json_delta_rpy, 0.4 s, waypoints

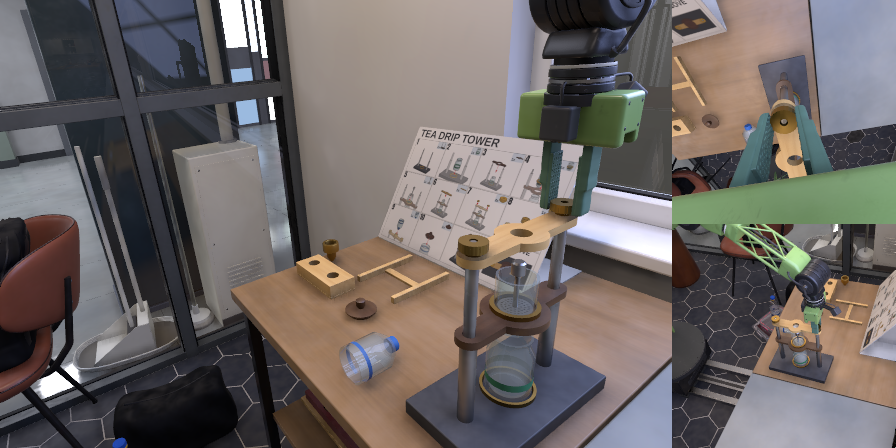R 1103 -203 251, 0 0 -100, 4 -100 0, 27. Base. Camera 625 -455 445, 49 79 -37, 83 -55 -8

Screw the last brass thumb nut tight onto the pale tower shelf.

{"arm": {"position": {"x": 0.0, "y": 0.0, "z": -1.0}, "rotation": {"roll": 0.0, "pitch": 0.0, "yaw": 21.4}, "grip": 0.38}}
